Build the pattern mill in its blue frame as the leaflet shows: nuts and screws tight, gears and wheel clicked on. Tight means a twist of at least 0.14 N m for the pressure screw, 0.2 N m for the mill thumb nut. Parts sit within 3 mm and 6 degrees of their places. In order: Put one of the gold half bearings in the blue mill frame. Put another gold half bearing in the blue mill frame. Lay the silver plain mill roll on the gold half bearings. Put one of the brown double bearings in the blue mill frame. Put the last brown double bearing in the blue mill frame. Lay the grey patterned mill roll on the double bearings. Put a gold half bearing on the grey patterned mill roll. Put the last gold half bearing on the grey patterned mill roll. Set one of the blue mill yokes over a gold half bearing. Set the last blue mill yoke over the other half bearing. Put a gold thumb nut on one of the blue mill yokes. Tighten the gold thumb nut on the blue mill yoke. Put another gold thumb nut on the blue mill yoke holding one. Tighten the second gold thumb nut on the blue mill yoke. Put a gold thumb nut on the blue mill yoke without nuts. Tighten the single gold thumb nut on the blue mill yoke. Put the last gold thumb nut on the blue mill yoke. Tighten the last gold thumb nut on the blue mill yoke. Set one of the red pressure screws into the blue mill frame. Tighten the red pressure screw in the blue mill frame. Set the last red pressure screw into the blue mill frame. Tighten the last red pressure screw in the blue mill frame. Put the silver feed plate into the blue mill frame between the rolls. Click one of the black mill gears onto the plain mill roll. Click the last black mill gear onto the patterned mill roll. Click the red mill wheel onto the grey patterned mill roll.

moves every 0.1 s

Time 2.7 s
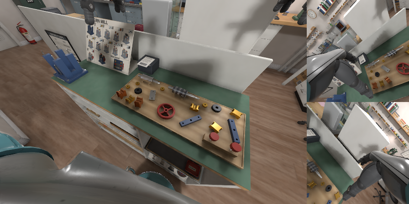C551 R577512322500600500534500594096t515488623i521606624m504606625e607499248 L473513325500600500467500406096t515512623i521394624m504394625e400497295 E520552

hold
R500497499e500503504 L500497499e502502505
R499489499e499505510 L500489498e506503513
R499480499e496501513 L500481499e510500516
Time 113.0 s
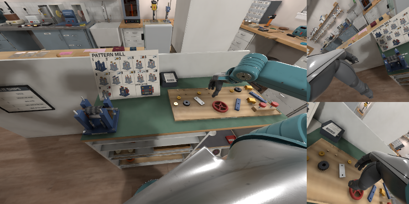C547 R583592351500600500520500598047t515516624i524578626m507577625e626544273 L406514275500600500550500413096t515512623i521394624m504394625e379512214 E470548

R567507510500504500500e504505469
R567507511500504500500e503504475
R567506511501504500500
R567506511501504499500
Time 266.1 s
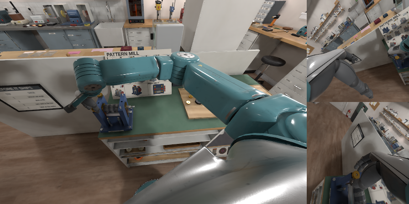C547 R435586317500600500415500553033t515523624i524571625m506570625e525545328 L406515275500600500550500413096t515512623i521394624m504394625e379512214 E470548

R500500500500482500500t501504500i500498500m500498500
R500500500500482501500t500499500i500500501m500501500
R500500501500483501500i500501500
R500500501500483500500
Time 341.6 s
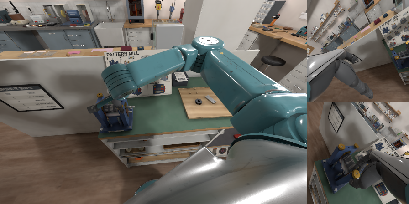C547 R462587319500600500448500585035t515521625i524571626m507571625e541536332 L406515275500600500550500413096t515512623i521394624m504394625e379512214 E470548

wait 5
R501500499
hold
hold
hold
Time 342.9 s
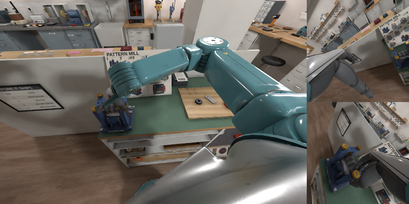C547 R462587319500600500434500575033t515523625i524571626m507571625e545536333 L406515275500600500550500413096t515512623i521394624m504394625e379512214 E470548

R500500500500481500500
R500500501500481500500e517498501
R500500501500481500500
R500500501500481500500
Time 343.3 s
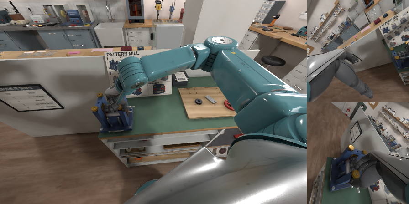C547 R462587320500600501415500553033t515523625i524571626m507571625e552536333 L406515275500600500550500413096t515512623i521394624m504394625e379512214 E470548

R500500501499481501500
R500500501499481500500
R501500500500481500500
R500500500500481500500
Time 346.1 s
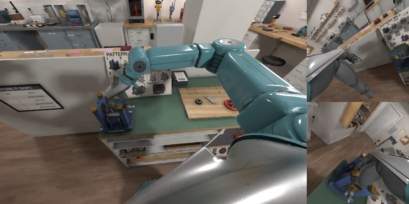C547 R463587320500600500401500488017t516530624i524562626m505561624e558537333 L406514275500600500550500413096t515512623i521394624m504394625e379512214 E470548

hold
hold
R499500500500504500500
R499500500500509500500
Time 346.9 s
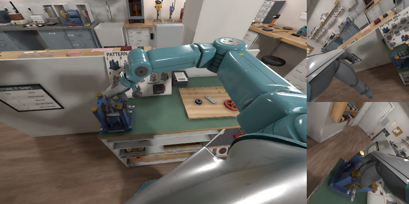C547 R463587320500600500400500507016t513530624i524561626m505561624e558537333 L406514275500600500550500413096t515512623i521394624m504394625e379512214 E470548

R499500500500511500500
R499500500500511500500
R499500500500511500500e497495500
R499499500500511500500
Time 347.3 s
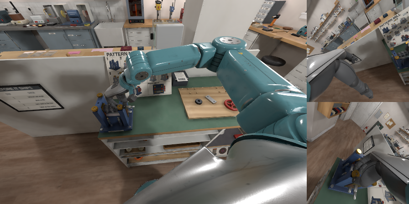C547 R462587320500600500403500523016t510531624i524560625m505562625e557536333 L406514275500600500550500413096t515512623i521394624m504394625e379512214 E470548

R499499500500511500500t510531487
R499500501500511500500
R499500501500511500500
R499499501501511499500
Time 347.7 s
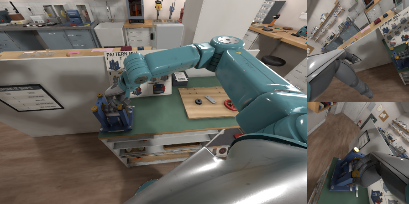C547 R462587320500600500407500537015t508531623i524559625m505562625e556536333 L406515275500600500550500413096t515512623i521394624m504394625e379512214 E470548

R500499501501508499500t513531487
R500500501500506500500
R500500501500505500500t515531487
R500499501500504500500
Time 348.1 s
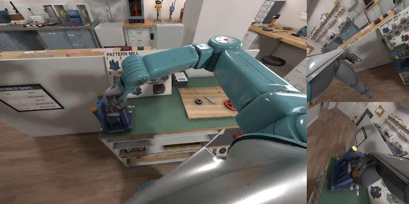C547 R462587320500600500410500544015t508531623i524559625m505563625e554536333 L406515275500600500550500413096t515512623i521394624m504394625e379512214 E470548

R500499501500504500500
R500500501500504500500t516531487i497485494
R499500501500504499500
R499500500500504499500
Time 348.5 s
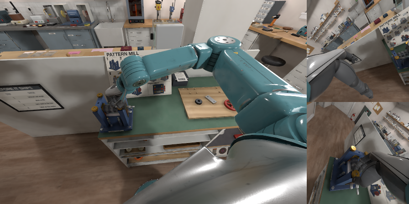C547 R462587320500600500413500549016t510530624i525559625m505562625e553536333 L406515275500600500550500413096t515512623i521394624m504394625e379512214 E470548

R499500500500504500500
R499500500500504500500t515532486i495484493
R499500500500505500500
R499500500500505500500
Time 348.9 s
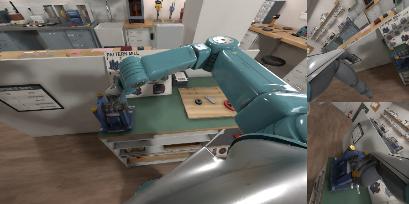C547 R462587320500600500415500553016t510530624i524559625m505563625e552536333 L406515275500600500550500413096t515512623i521394624m504394625e379512214 E470548

R500500501500507500500t517532486i497484493
R500500500500499500500
hold
hold
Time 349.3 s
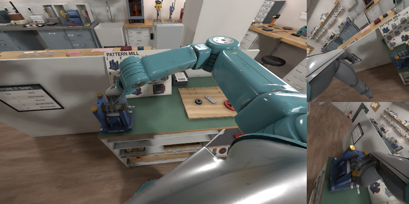C548 R462587319500600500415500552016t513530624i525560625m505562625e552536333 L406515275500600500550500413096t515512623i521394624m504394625e379512214 E470548

hold
hold
R501500501500500500500t498523490m500484492
Rt491510497i498488496m500487495
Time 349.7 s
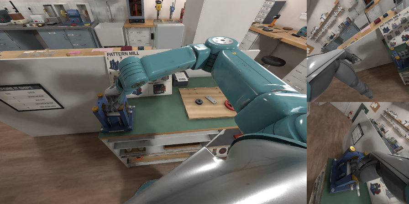C548 R462587319499600500415499552000t528551617i523555623m505558623e552536333 L406515275500600500550500413096t515512623i521394624m504394625e379512213 E470548

Rt491510496
Rt491511495i498488496m500487495
Rt492512494i497486495m500486494
Rt493512494m500486493
Rt492504498i498493497m500491496
R505501499500501499500t492486503i500506500m501503499
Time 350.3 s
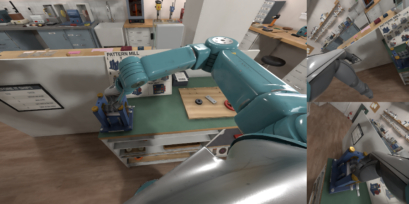C548 R461587320499600500415499552000t528551618i523555625m505558625e552536333 L406515275500600500550500413096t515512623i521394624m504394625e379512214 E470548

Rt490472505i501515501m501512500
Rt489469506i501515501m501513500
Rt487467507m501510501
Rt486476503m500503501
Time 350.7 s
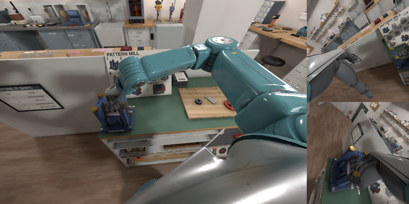C547 R462587319500600500415499553033t519523623i524571626m506571625e552536333 L406515275500600500550500413096t515512623i521394624m504394625e379512214 E470548

Rt495496501i500501500
Rt500505500
Rt502508500
Ri500499499
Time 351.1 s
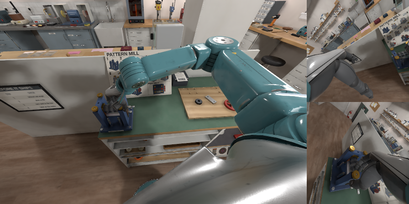C547 R462587319500600500415499553036t514520624i524572626m506571625e552536333 L406515275500600500550500413096t515512623i521394624m504394625e379512214 E470548

Rm501500500
Rt501501500
hold
R500500500
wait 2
R500490500t500496500i500504500m500506500
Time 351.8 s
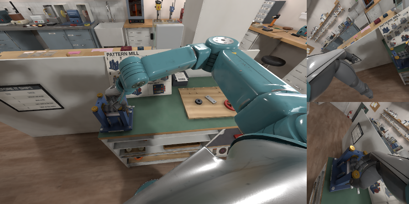C547 R462587319500600500415500553034t515522624i524571625m507571625e552536333 L406515275500600500550500413096t515512623i521394624m504394625e379512214 E470548

R504480501m500507500
R520476503m499504500
R540479506500501500500
R556490512500506500500i500501500m500499500
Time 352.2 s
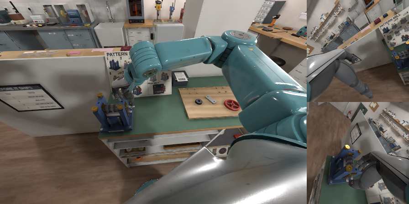C547 R473578321499600500416499554042t515519624i524575625m506576625e561532332 L406515275500600500550500413096t515512623i521394624m504394625e379512214 E470548

R563501517500511500500e563501485
R565507521499516499500e563503479
R565507524499520499500
R565508526500521499500
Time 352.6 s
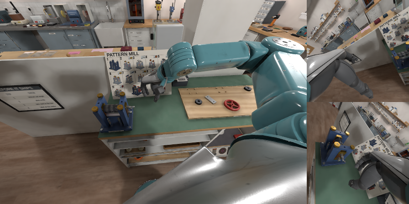C547 R500581331499600500432500573042t515518624i524575625m507576625e588534324 L406515275500600500550500413096t515512623i521394624m504394625e379513214 E470548

R564508527500521499500
R564508525500522499500
R565508522500522500500
R567507517500521500500
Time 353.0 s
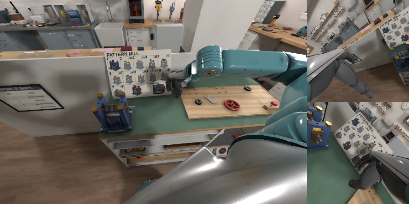C547 R528584340499600500457500590042t515518624i524575625m507576625e609537307 L406515275500600500550500413096t515512623i521394624m504394625e379513213 E470548

R568507514500521499500e536505450
R568508511500521499500e529506451
R567508510500521499500e524508451
R568507510500522500500e519506452
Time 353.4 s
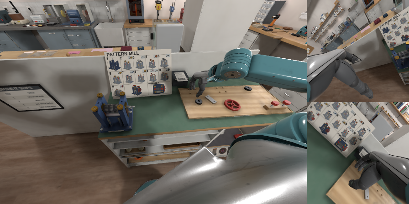C548 R556586345499600500487500599042t515518624i524575625m507576625e622540286 L406515275500600500550500413096t515512623i521394624m504394625e379512214 E470548

R568508509500522499500
R568508509500521499500
R568508510500521499500
R569507510500521500500e504502472
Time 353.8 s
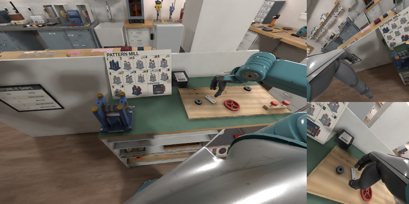C547 R585590349499600500518500598042t515518624i524575625m507576625e627540269 L406515275500600500550500413096t515512623i521394624m504394625e379513213 E470548

R569507509500521500500e502503479
R568508509500522499500e501501487
R568507510500522499500e501499492
R568508509500521499500e500500498
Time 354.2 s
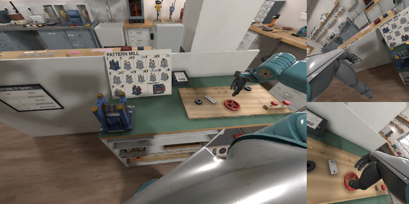C547 R614593353499600499547501588042t515518624i524575625m507576625e628541262 L406515275500600500550500413096t515512623i521394624m504394625e379512214 E470548

R568508509500521499500e500502501
R568508506500521499500e500501504
R567507504501521499500e499502507
R560506500501519499500
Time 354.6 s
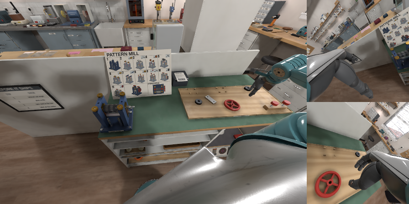C547 R642596355499600500571501570042t515518624i524575625m507575625e628540264 L406514275500600500550500413096t515512623i521394624m504394625e379512214 E470548

R549505498500516499500
R535503498500511499500
R525503497500507499500
R527503497501504499500
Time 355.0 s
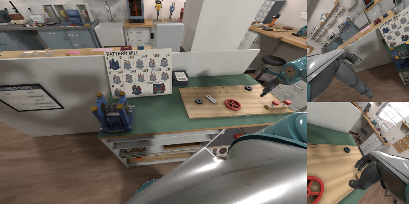C547 R657597353499600500581501559042t515518624i524575625m507575625e627540266 L406513275500600500550500413096t515512623i521394624m504394625e379512214 E470548

R536504496
R548506494500501500500
R553508493
R545508494
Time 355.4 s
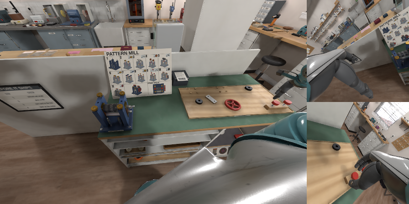C547 R677600350499600500582501558042t515518624i524575625m507575625e627541270 L406514275500600500550500413096t515512623i521394624m504394625e379512214 E470548

R531508496
R518508498
R510507499
R503504500
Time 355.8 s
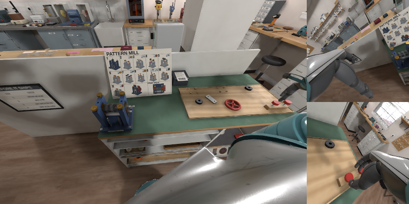C547 R684603350499600500582501558042t515518624i524575625m507575625e626543274 L406514275500600500550500413096t515512623i521394624m504394625e379512214 E470548

hold
hold
hold
hold
R500510499
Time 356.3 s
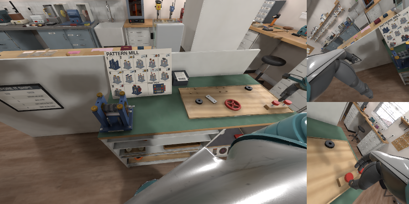C547 R684603350499600500582500558042t515518624i524575625m507575625e626543274 L406514275500600500550500413096t515512623i521394624m504394625e379512214 E470548

R500520499
R500522500
R500517500
R499512500500500499500
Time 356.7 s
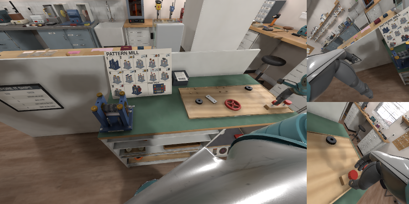C548 R684611349500600500582500558042t515518624i524575625m507575625e625545276 L406514275500600500550500413096t515512623i521394624m504394625e379512214 E470548

R499509500
R500505500
hold
hold
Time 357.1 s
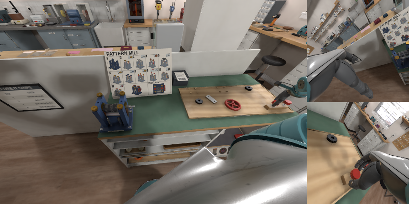C547 R684613349500600500582500558042t515518624i524575625m507575625e625545276 L406514275500600500550500413096t515512623i521394624m504394625e379512214 E470548

hold
Rt500505500i500496500m500495500
hold
Rt500505500i500496500m500495500
Rt500504500i500496500m500495500
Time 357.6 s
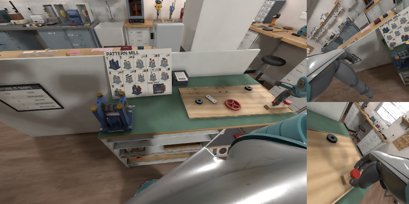C547 R684613349500600500582500558032t515524624i524571625m507570625e625545276 L406514275500600500550500413096t515512623i521394624m504394625e379512214 E470548

Rt500504500i500496500m500495500
Rt500504500i500496500m500495500
Rt500499500i500496500m500501500
Ri500499500m500501500
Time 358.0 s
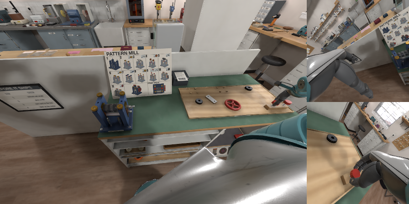C547 R684613349500600500582500558029t515524625i524567625m507568625e625545276 L406514275500600500550500413096t515512623i521394624m504394625e379512214 E470548

Rt500507499i500499500m500497499
Rt501513497i499497499m500494498
Rt501509498i500498499m500496499
Rt501508498i500497499m499495498
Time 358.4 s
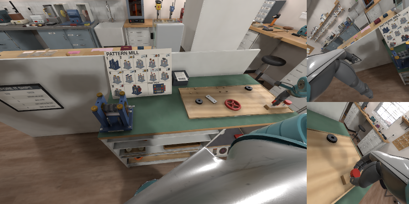C547 R684613349500600500582500558026t515526624i524568625m507567625e625545276 L406514275500600500550500413096t515512623i521394624m504394625e379512214 E470548

Rt501509498i499495499m499494498
Rt500510498
hold
R500498500
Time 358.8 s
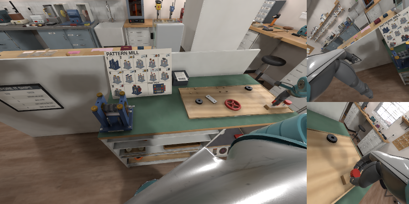C547 R684613349500600500582500558026t515526624i523567625m506567625e625545276 L406514275500600500550500413096t515512623i521394624m504394625e379512214 E470548

R500490500
R499478500
R495462500
R489450499
